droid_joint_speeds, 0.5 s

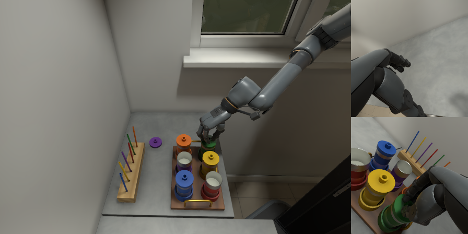R joints -43 42 -6 118 7 -34 44, 330 -406 148, 4 4 -100, 97 -26 3, 8, tips 16 33 123, 24 54 124, 6 60 124, -14 42 56. L joints -6 11 -40 130 -18 -89 36, 425 88 304, 0 0 -100, -100 0 0, 96, tips 17 13 122, 29 -106 123, 6 -107 125, -18 -107 121. Torso joints 886. Base. Camera 661 -80 686, -35 -64 -69, -87 49 -1

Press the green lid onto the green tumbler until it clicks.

[-0.08, 0.03, 0.05, 0.14, 0.01, -0.06, 0.01, 1.00, 0.000, 0.000, 0.000, 0.000, 0.000, 0.000, 0.000, 0.000, 0.000, 0.000, 0.000, 0.000, -0.03, 0.02, 0.00, 0.04, 0.00, 0.01, 0.00, 0.00, 0.000, 0.000, 0.000, 0.000, 0.000, 0.000, 0.000, 0.000, 0.000, 0.000, 0.000, 0.000, 0.000, 0.000, 0.000, 0.002]
